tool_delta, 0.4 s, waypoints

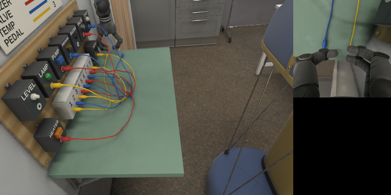R -273 548 1060, -7 99 9, -100 -6 -7, 21, tips 0 -23 159, 15 21 160, -15 21 160. Base. Camera 1410, -6 67 74, 100 9 0

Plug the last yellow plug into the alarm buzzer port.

R499534525499500500499t500500499i500500500m500501500 B500500500
